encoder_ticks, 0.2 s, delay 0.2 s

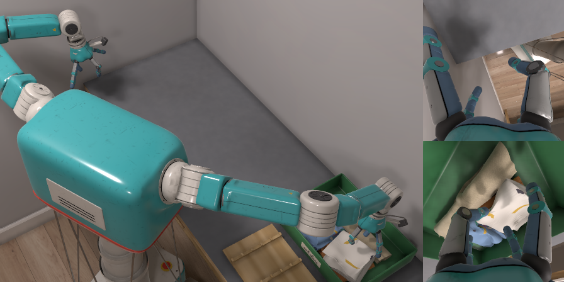R joints 43 97 -71 69 -67 71 4, 324 -697 74, -9 6 -99, -89 44 11, 42, tips 0 -20 123, 73 0 123, 0 36 123, -73 0 123. L joints 61 96 -59 120 -78 74 -48, 386 388 182, 8 -13 -99, 4 -99 13, 69, tips 0 41 123, 97 0 108, 0 -42 123, -96 0 109. Torso joints 401. Base. Camera -641 -709 1484, 57 32 -76, 51 -86 2
2542,3153,1237,2828,1291,2857,2097,42,0,-20,123,73,0,123,0,36,123,-73,0,123,2748,3141,1377,3413,1155,2895,1499,69,0,41,123,97,0,108,0,-42,123,-96,0,109,401,0,0,2048

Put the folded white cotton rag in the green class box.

2559,3219,1260,2899,1294,2871,2119,42,0,-20,123,73,0,124,0,36,123,-73,0,124,2747,3142,1377,3413,1155,2894,1498,70,0,42,123,97,0,108,0,-42,123,-97,0,108,401,0,0,2048
